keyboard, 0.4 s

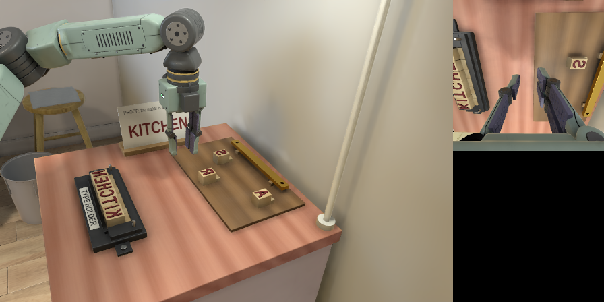R -74 402 676, -1 100 0, 88 1 48, 31. Base. Camera 495, 3 52 85, 100 -6 0

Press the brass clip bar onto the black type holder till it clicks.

> d91 f1 w26 q1
